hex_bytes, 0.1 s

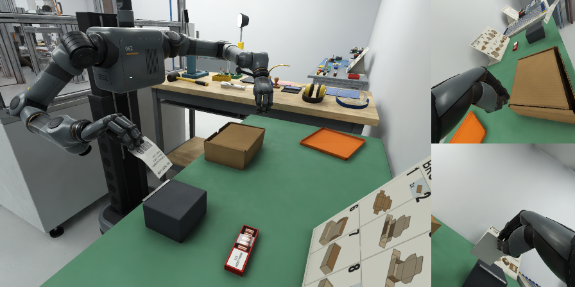R -204 287 571, 83 51 -23, 49 -86 -14, 0, tips 17 40 123, 24 53 124, 6 52 125, -13 46 120. L 188 304 931, 1 99 -13, -13 14 98, 0, tips 15 -45 121, 24 -51 125, 6 -50 124, -13 -51 121. Base. Camera 1275, 1 44 90, 100 -3 0

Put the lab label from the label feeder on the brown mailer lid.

9028888538A88C579AFFF8018127FA8007E97FB800800800800800800800800800800800800FE6800800800800800800800800800800800800800800800
